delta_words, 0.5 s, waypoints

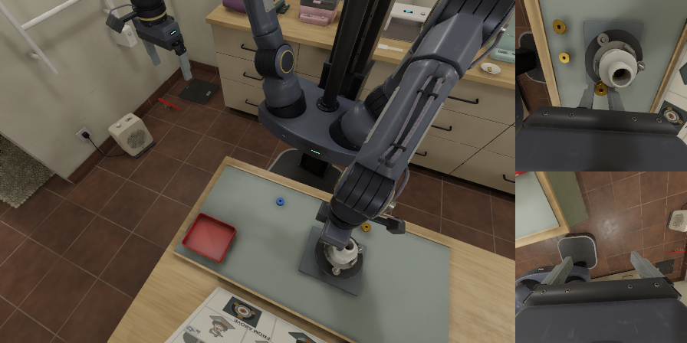R -242 382 580, 0 100 0, -82 0 57, 110. L 159 553 173, 0 100 0, -45 0 -90, 23. Base. Camera 662, -2 84 53, 100 2 0

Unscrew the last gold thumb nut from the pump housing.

R right 0 tipaway 0 L right 1 tipaway 0 open 15 B500500500
